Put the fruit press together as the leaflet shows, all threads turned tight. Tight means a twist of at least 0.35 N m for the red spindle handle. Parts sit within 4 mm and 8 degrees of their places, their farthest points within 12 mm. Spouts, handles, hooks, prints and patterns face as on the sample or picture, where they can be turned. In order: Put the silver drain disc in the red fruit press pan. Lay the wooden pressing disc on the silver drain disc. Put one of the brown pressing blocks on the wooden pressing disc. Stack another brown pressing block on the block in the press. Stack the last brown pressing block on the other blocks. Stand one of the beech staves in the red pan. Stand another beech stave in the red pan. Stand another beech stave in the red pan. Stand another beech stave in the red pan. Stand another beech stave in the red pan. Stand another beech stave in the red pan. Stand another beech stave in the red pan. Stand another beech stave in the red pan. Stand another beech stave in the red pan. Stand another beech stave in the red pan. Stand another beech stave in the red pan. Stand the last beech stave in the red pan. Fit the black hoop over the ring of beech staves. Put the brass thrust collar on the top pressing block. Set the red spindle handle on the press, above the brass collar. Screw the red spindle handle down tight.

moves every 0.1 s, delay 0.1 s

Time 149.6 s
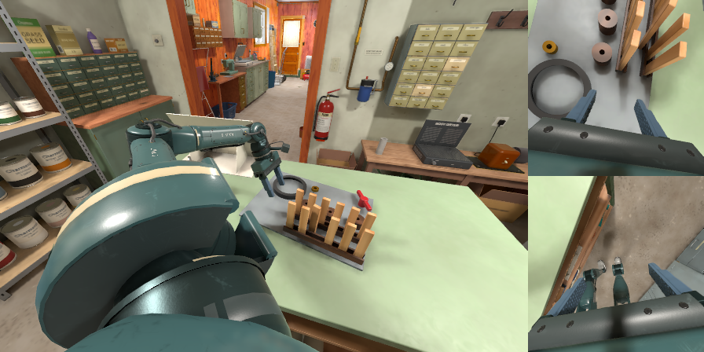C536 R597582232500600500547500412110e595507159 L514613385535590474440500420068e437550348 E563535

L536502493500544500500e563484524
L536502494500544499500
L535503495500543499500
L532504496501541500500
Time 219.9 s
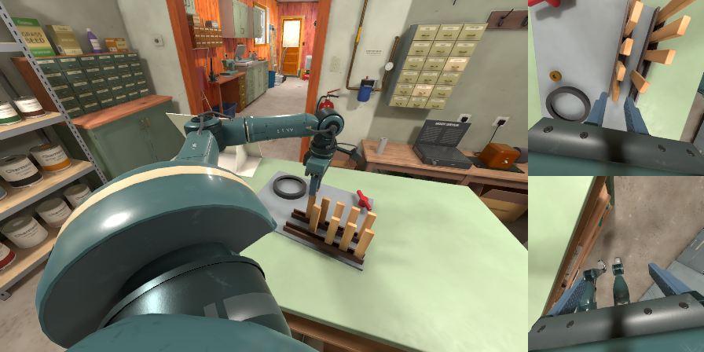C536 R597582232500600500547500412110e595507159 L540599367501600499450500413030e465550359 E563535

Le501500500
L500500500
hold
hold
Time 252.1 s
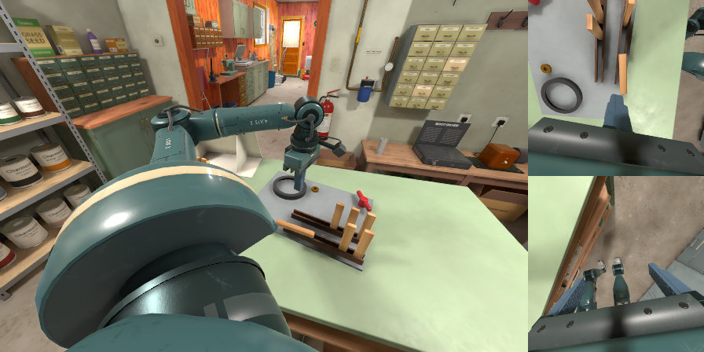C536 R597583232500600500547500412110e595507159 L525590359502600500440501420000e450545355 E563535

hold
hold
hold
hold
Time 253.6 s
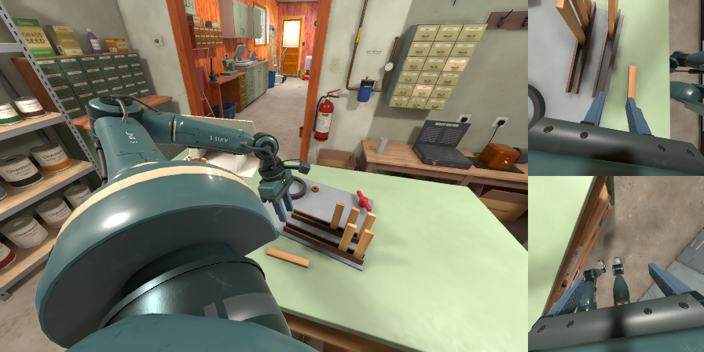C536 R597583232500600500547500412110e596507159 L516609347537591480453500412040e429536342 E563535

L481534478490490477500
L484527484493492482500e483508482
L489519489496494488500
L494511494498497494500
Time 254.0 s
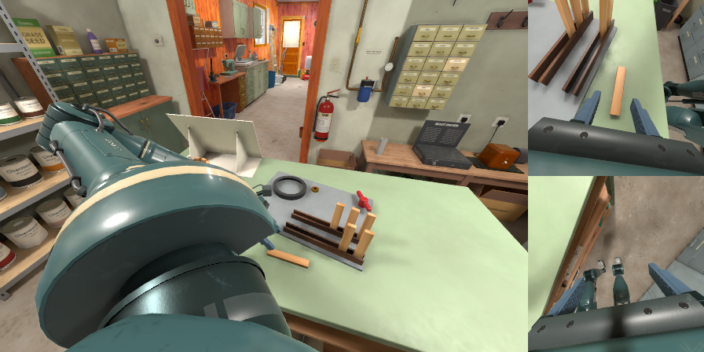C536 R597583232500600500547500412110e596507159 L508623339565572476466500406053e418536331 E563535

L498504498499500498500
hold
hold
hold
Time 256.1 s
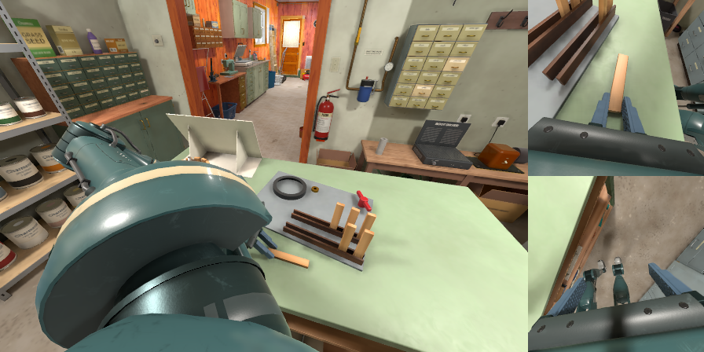C536 R597583232500600500547500412110e596507159 L507634337569569477468500405022e418545332 E563535

hold
L500496500
L500492500
L500485500
L500479500
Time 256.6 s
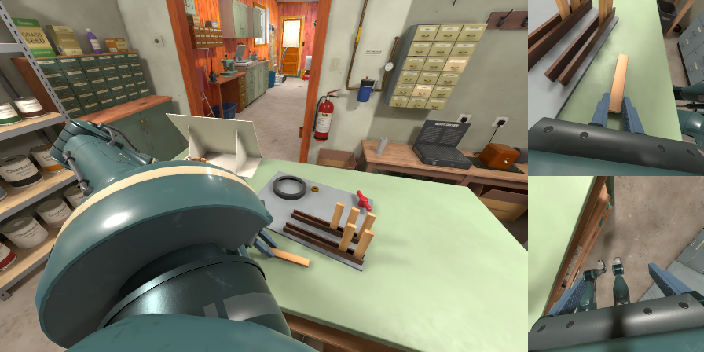C536 R597583232500600500547500412110e596507159 L507633337569569477468500405022e418543331 E563535

L500476499
L501474500
L500474503501502501500
L498476506502503504500
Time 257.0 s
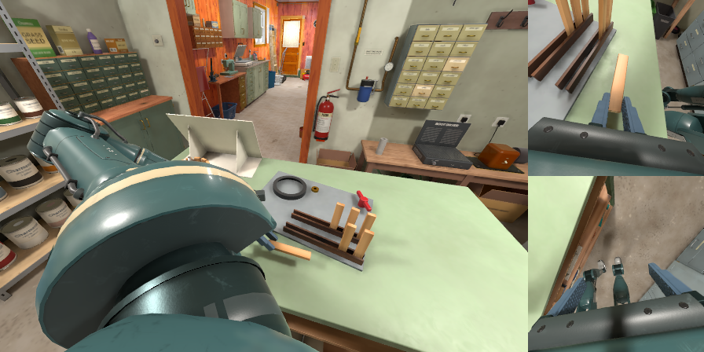C536 R597583232500600500547500412110e596507159 L508622337569569477468500405022e415537328 E563535

L495481512504506510500
L492486519507510516500e513482511
L490491524509513520500e515487515
L488493527512514522500
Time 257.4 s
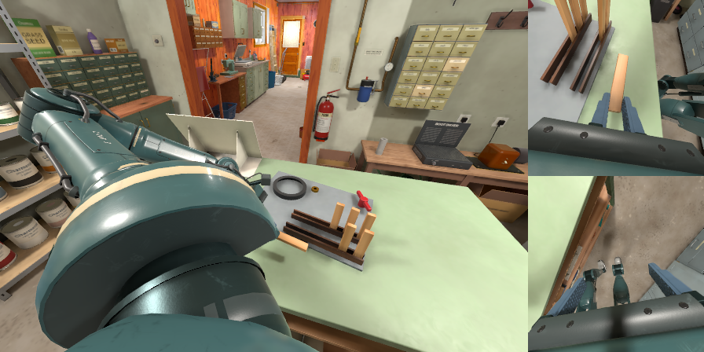C536 R597583232500600500547500412110e596507160 L505613342555580475459500409022e418529329 E563535

L487493529514514522500
L488493531515514521500
L490493532516515520500
L491492531517515519500
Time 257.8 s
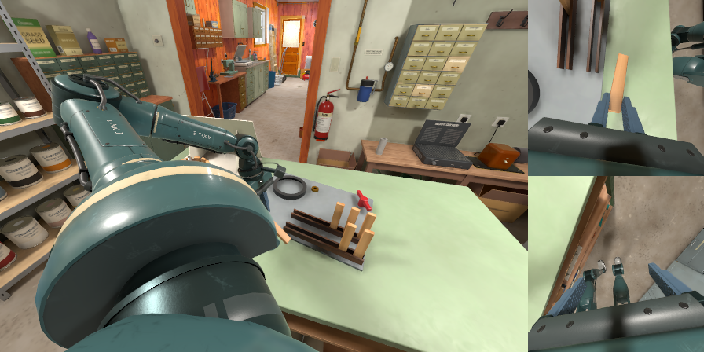C536 R597583232500600500547500412110e595507159 L500610355520597485440500420022e425526336 E563535

L495491532519515518500
L499490533520515518500
L502490533521515516500
L504489533522515515500
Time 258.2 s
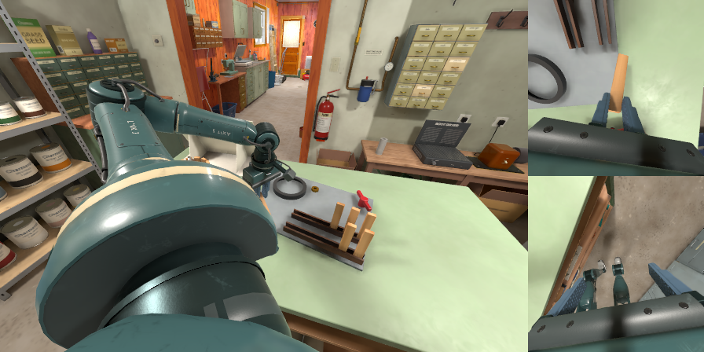C536 R597583232500600500547500412110e596507159 L497606369491599512423501437022e433530344 E563535

L505488533522515514500
L506488533523514512500
L506491530521513510500
L505496524518511508500
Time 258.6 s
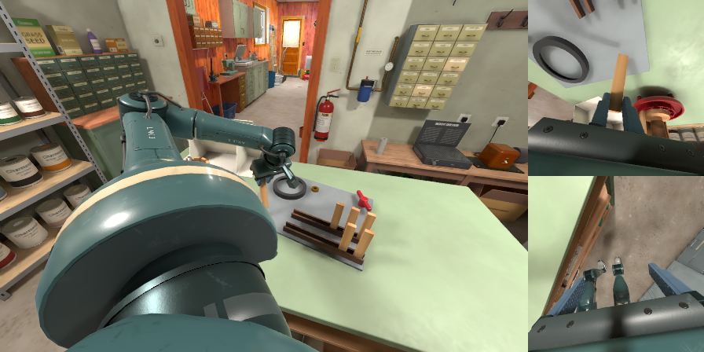C536 R597583232500600500547500412110e595507159 L499601384478585547410501456022e439536349 E563535

L503504516512507504500
L502510508506504502500
L501511503
L500508501
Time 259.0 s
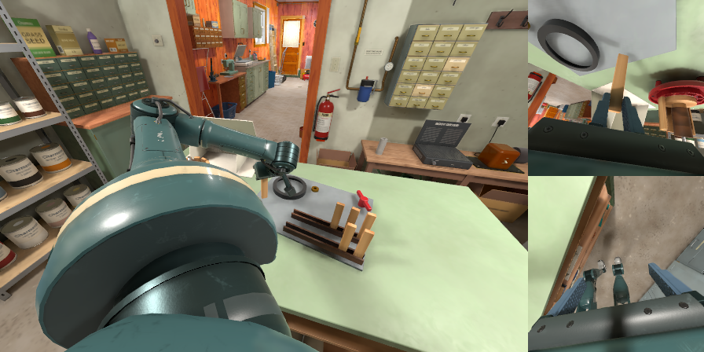C536 R597583232500600500547500412110e596507159 L501602391478573565406501467022e442539351 E563535

L500504500500500500500
L500502499
hold
hold
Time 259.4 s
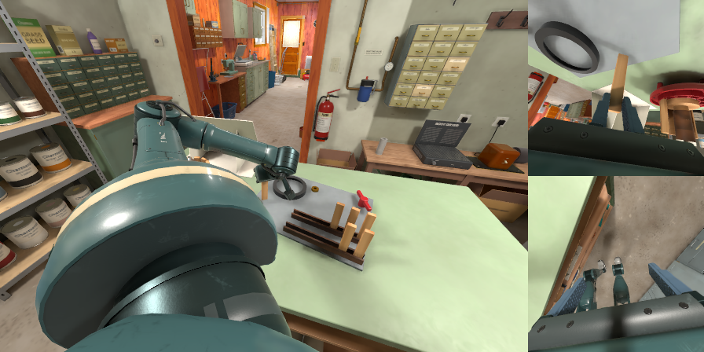C536 R597583232500600500547500412110e596507159 L501605391478572565406501467022e442540351 E563535

hold
L500501500
L500503500
L500505500
L500506500
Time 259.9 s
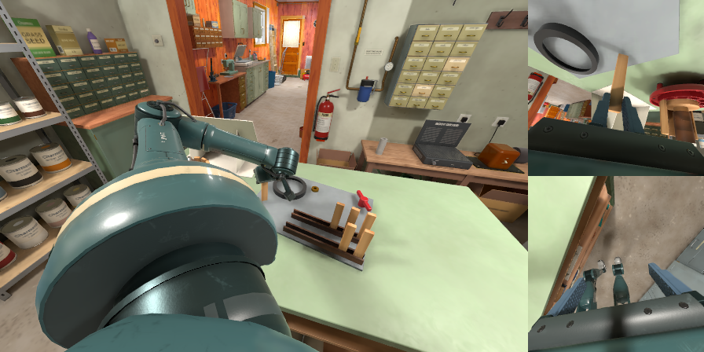C536 R597583232500600500547500412110e596507159 L501606391478572565406501467022e443540351 E563535

L500505500
L500505500
L500505500
L500505500
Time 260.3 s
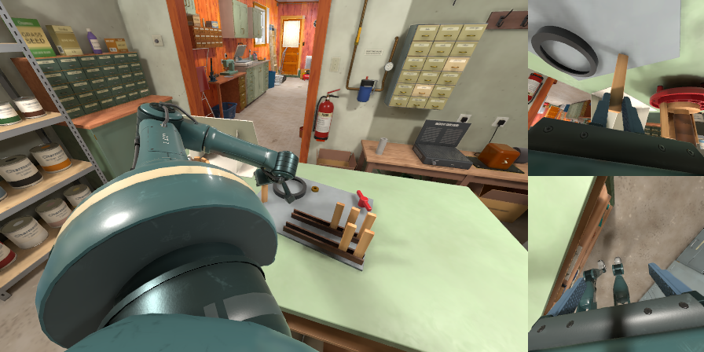C536 R597583232500600500547500412110e596507159 L501608391478572565406501467022e443541352 E563535

L500500500
hold
hold
hold
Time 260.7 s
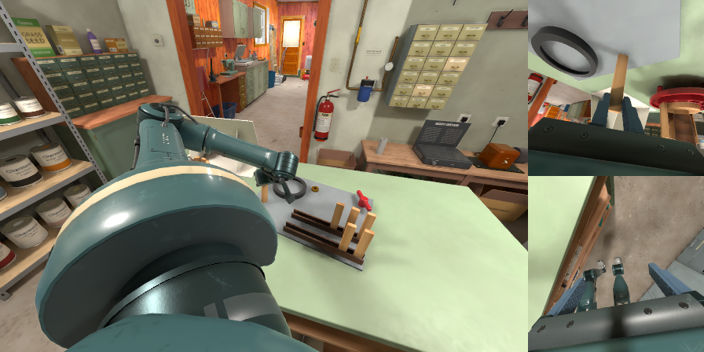C536 R597583232500600500547500412110e596507159 L501608391478572565406501467022e443541352 E563535

hold
hold
L500500500500500500521
hold
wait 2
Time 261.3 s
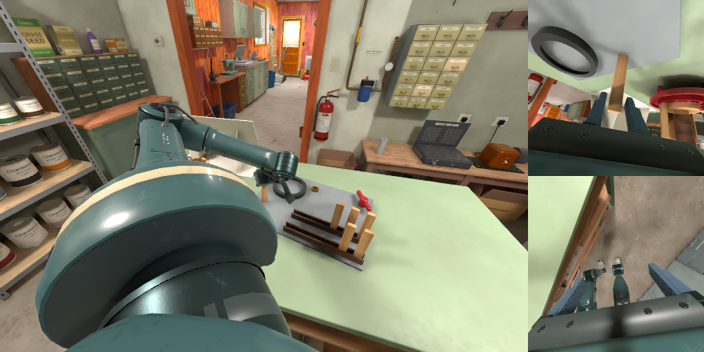C536 R597583232500600500547500412110e596507159 L501608391478572565406501467037e443541352 E563535

hold
hold
hold
hold
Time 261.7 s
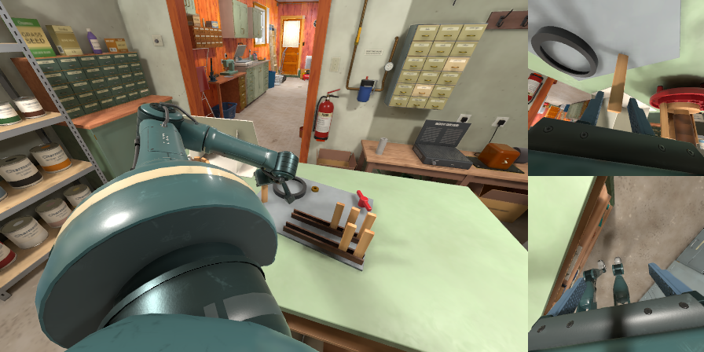C536 R597583232500600500547500412110e596507159 L501608391478572565406501467043e443541352 E563535

L500495500
L500490500
L500483500499499500500
L500479500498496499500
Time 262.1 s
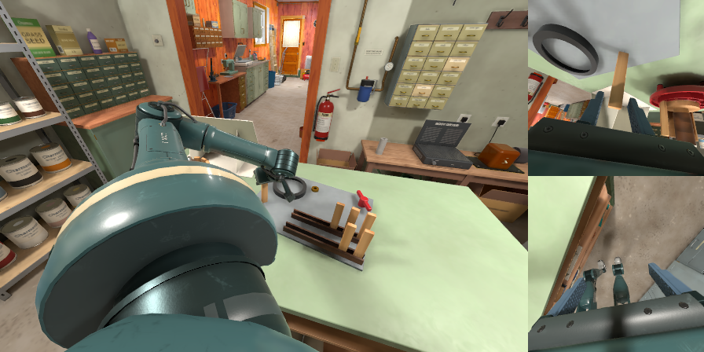C536 R597583232500600500547500412110e595507159 L501606391478572565406501467043e443540351 E563535

L498482500495488497500
L497489500492480496500
L497497500489473494500
L497501499487468491487
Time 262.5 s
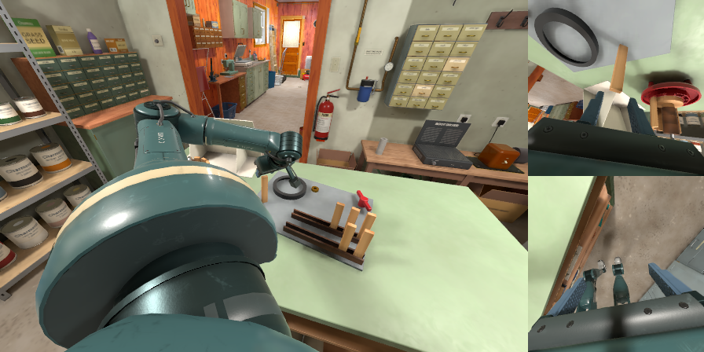C536 R597583232500600500547500412110e596507159 L500598391470578555413501451043e443541352 E563535

L497502499488467488500
L498502499490467487500
L500503500492467486500
L501502501494466485500
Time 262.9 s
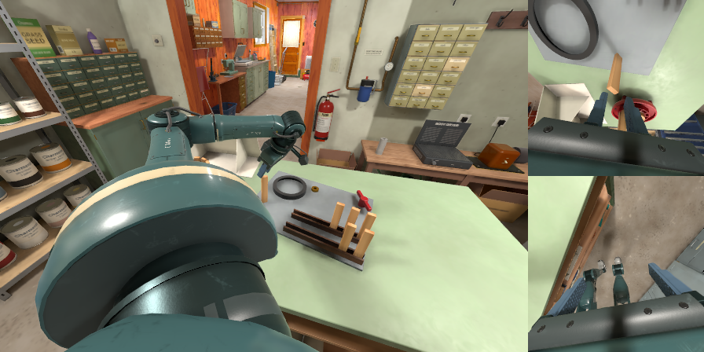C536 R597583232500600500547500412110e596507159 L499599391465591522448501415030e447546354 E563535

L501501502496466484500
L501501502498467484500
L502501503500468484500
L502501504501471485500
